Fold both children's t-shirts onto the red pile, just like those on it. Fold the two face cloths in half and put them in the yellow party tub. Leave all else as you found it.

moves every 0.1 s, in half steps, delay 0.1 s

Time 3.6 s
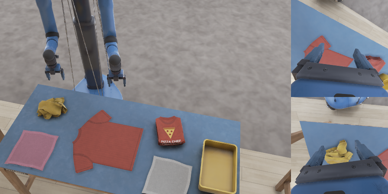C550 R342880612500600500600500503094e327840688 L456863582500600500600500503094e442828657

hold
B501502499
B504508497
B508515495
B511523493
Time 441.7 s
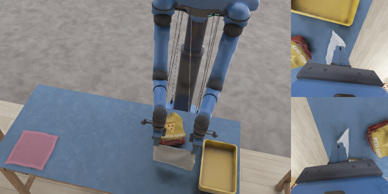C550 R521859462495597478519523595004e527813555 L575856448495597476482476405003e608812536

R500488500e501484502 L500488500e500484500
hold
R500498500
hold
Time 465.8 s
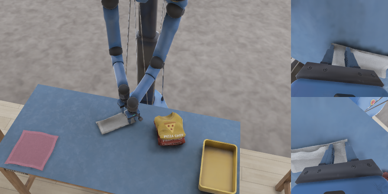C550 R469918567501600499587500549036e451839643 L482918544496600508413500451036e524827601

R499514503 L499516503
R499510503 L501508502
R501510502 L501504502
R501508502502498499500
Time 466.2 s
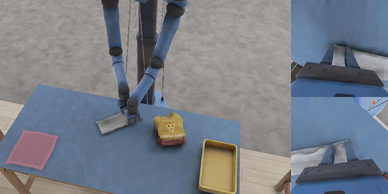C550 R469920567501600498587500549036e451839643 L482920544495600507413500451036e523826600

hold
R499508503502500499500 L501506502
L501508502
hold
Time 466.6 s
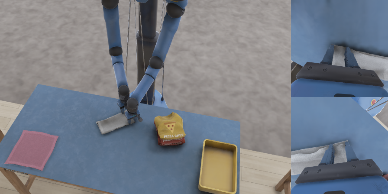C550 R469920567501600498587500549036e451839642 L482920544496600507413500451036e523826600

L501506502
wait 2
R499508503502500499492 L501506502502502499492
hold
L501506502500500500500
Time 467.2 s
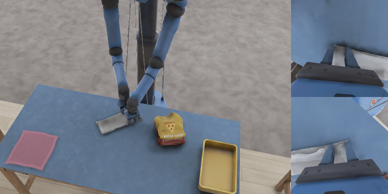C550 R469920567501600498587500549036e451839643 L482920544496600508413500451036e523826599

hold
L501508502500500500492
R501506502503500501492
L501508502502500499492
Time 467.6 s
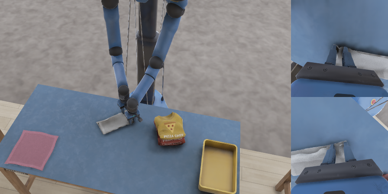C550 R469920567502600498587500549029e451839643 L481920544495600507413500451021e523826600

R499508503500500500492
L501508502500500500494
R499508503502500499494 L501506502
L503506501500500500496
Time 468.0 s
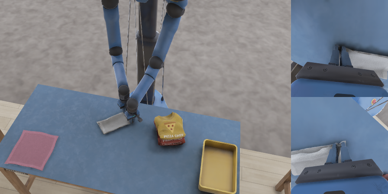C550 R469920567501600498587500549014e451839643 L481920544495600508413500451010e523826599

R499508503502500499497 L503508501
hold
R502508504503500501497
R502510504 L501508502502500499497
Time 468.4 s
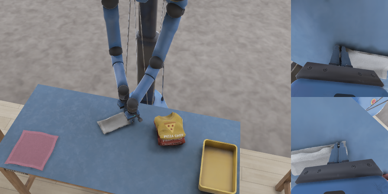C550 R469920567502600498587500549005e451839643 L481920544495600508413499451009e523826600

hold
R499508503 L503506501500500500497
hold
L501508502
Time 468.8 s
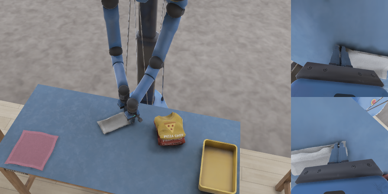C550 R469920567501600498587500549004e451839642 L481920544495600508413500451008e523826599

hold
R499510503
hold
L503506501
hold
L501508502
hold
hold
R499508503
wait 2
R499496503499500503500 L503494501498498501500
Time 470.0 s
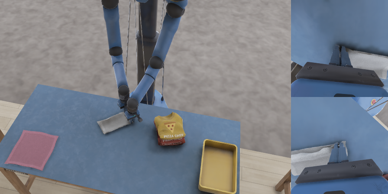C550 R469920567501600498587500549004e451839642 L481920544495600508413499451008e523826599

R496482502498500505500 L502482499497498504500
R496474502499500507500 L499474498497498504500
R497472499499500507500 L500472500497498504500
R498482501497500504500 L501482502497500504500
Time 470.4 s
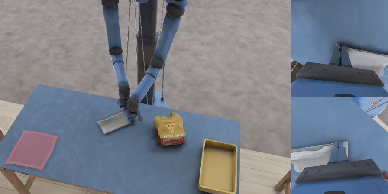C550 R468917567498600497587503549004e451839644 L481917544493600506413497450008e526829603

R500494500 L500494500498500501497
L500500500500500500500
hold
hold
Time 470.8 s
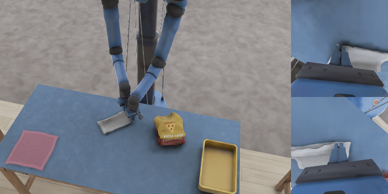C550 R468914567497600496587505549004e451839645 L481914544492600505413495450008e527830605

hold
hold
hold
R497504499502500499500 L500506500501500497500
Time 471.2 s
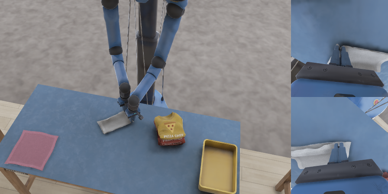C550 R468915567497600496587505549004e451839645 L482914544492600505413495451008e527830605

R494508497503500496500 L500514500503500496500
R494510497502502495500 L500518500503500496500
R495510496502502495500 L501516502503500496500
R496506497 L501510502
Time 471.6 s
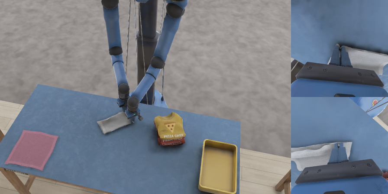C550 R467916567499600498587502549004e451839644 L482917544494600507413498451008e525828603

L500502500499500498500
hold
hold
R501500502500500500539
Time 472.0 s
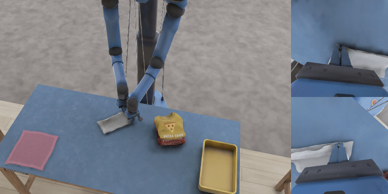C550 R467917566500600498587501549004e451839643 L482918544495600507413500451008e524828601

hold
hold
hold
hold
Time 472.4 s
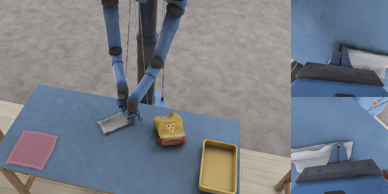C550 R467917566500600498587501549013e451839643 L482918544496600507413500451008e524828602

hold
hold
hold
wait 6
R505502502
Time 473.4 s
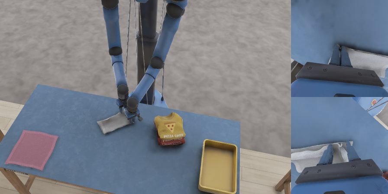C550 R467917566500600498587501549043e451839643 L482918544496600507413500451008e524828602

R515504506502498499500
R519506506
R514508504
R508512502
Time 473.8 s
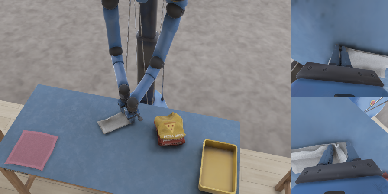C550 R470918567501600499587500549043e451839643 L482918544496600507413500451008e524828602

R503520501
R500520500
R500514500
hold
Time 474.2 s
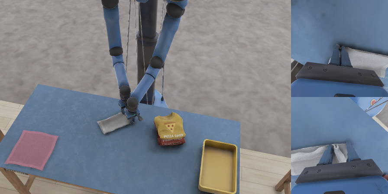C550 R471920567500600498587501549043e452838642 L482918545496600507413499451008e524827602

R498510501
R499508503
hold
hold
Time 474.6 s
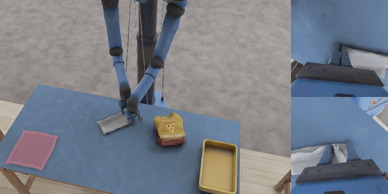C550 R471920567500600498587501549043e452839642 L482918544495600507413500451008e524828602

R501506502
hold
hold
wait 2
R500506500501500497492
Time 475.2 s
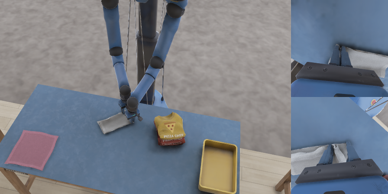C550 R471920567500600498587501549043e452839642 L482918544496600507413500451008e524828602

hold
hold
hold
R499508503502500499492
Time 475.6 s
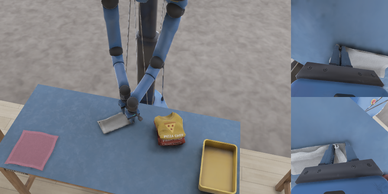C550 R470920567500600498587501549035e452839642 L482918544496600507413500451008e524828602

hold
R502506504502500499492
hold
R502508504502500499492
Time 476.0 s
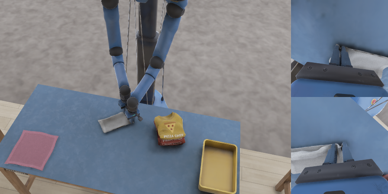C550 R470920567500600498587501549022e452839642 L482918544496600507413500451008e524828602

hold
R500508504502500499494
hold
R500506504504500498497
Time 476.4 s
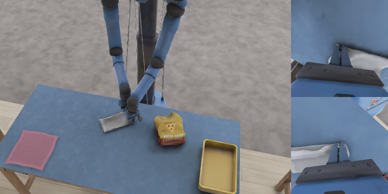C550 R470920567500600498587501549008e452839642 L482918544496600507413500451008e524828602

R500508504
hold
hold
R500508504502498499497
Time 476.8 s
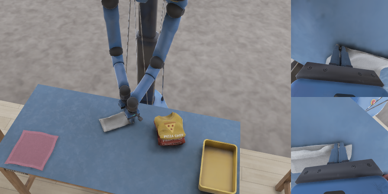C550 R470920567500600499587500549005e452839642 L482918544496600507413500451008e524828602

hold
R502506504502500499500
hold
R500508504
hold
hold
R500506504
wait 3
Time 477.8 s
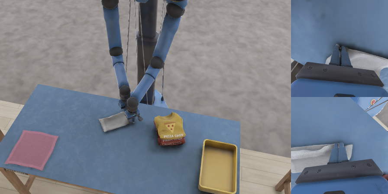C550 R470920567501600498587500549005e452839642 L482918544496600507413500451008e524828602

hold
R500508504
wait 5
R501494502499506503500
R500490504497514504500
R505490504497516504500
R506490503498516505500
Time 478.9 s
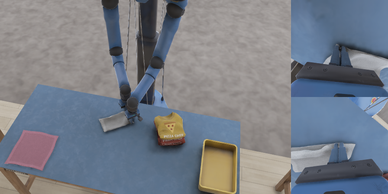C550 R471919567499600497589502545005e452839643 L482918544496600507413500451008e524828602

R504492503
hold
R500500500500502500500
hold
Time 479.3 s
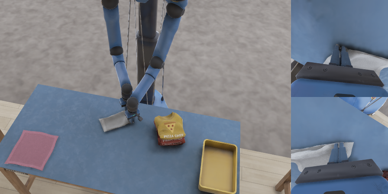C550 R471918568496600497592505539005e452839644 L482918544495600507413500451008e524828602

hold
R500498500500500500540
hold
hold
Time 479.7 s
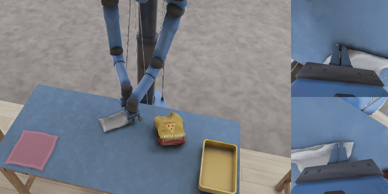C550 R471917567496600497592504538005e452839644 L482918544496600507413500451008e524828602

hold
hold
hold
hold
